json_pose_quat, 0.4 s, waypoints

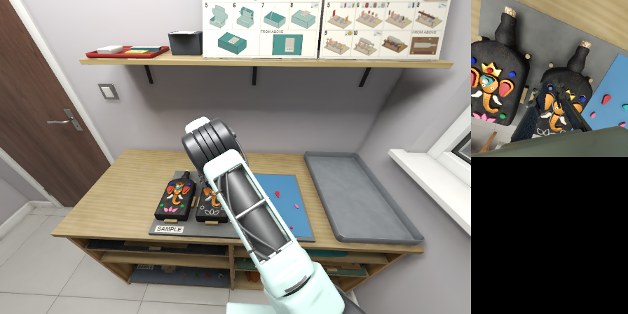R 575 310 94, -1 1 -100, 59 -81 -1, 19. Base. Camera 5 139 734, 77 4 -64, 5 -100 0
{"arm": {"position": [0.575, 0.310, 0.094], "rotation": [0.004, -0.950, -0.311, 0.003], "gripper": 0.019}, "base": [0.000, 0.000, 0.000]}

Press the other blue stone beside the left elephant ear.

{"arm": {"position": [0.575, 0.310, 0.104], "rotation": [0.004, -0.951, -0.309, 0.000], "gripper": 0.000}, "base": [0.000, 0.000, -0.001]}
